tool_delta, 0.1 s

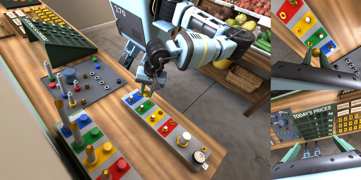R -381 201 837, 0 100 0, -69 0 72, 110. L 108 488 433, 0 100 1, -98 0 17, 25. Base. Camera 575, 9 73 67, 99 -12 0

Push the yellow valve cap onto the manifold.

R500500500 L527456503500500506492 B500500500
